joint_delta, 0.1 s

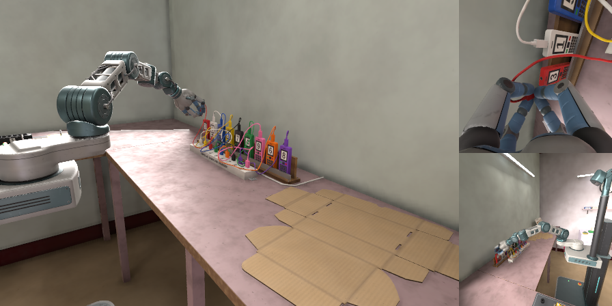R joints -10 -38 58 54 34 21 -120, 799 403 162, 78 9 -62, -52 65 -56, 7, tips 0 -16 155, 9 0 153, 0 10 153, -18 0 156. Torso joints 575. Base. Camera 77 -921 416, 54 79 -30, 83 -56 1

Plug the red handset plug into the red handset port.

R498529519477477502491493t500517491i481500487m500480486r527500483 B500500500
